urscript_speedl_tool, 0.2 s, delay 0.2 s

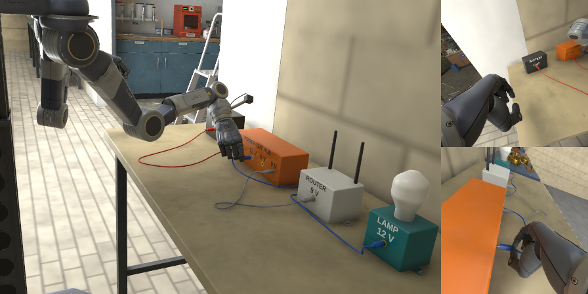R 94 468 1256, 30 95 2, 15 -2 -99, 0, tips 17 36 107, 20 53 109, 7 44 67, -10 42 59, -22 41 54. L -367 304 1585, 34 92 -20, -84 21 -50, 5, tips 18 -32 106, 18 -62 108, 6 -43 74, -10 -40 66, -21 -39 59. Base. Camera 499, 2 32 95, 100 -7 0

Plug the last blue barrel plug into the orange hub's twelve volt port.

speedl(in_tool([0.014, -0.004, 0.002, 0.00, 0.00, 0.00]), a=5) # right
rq_move(254) # right
set_thumb([0.000, 0.000, 0.000]) # right
set_index([-0.002, -0.006, -0.004]) # right
set_middle([0.000, 0.000, 0.000]) # right
set_ring([0.000, 0.000, 0.000]) # right
set_little([0.000, 0.000, 0.000]) # right
speedl(in_tool([0.000, 0.000, 0.000, 0.00, 0.00, 0.00]), a=5) # left
rq_move(241) # left
set_thumb([0.000, 0.000, 0.000]) # left
set_index([0.000, 0.000, 0.000]) # left
set_middle([0.000, 0.000, 0.000]) # left
set_ring([0.000, 0.000, 0.000]) # left
set_little([0.000, 0.000, 0.000]) # left
set_base([0.000, 0.000, 0.00])
